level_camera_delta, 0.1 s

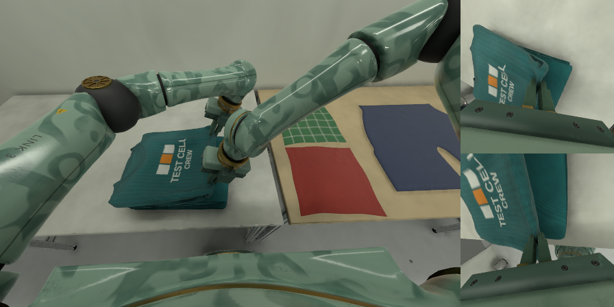R -50 402 195, -40 91 -1, 91 40 5, 6. L -59 402 379, -41 91 -3, 91 41 5, 7. Base. Head -3 54. Camera 530, 0 81 58, 100 0 0

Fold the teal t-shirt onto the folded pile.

R509516501499500500498 L509517500501500500498 B500500500
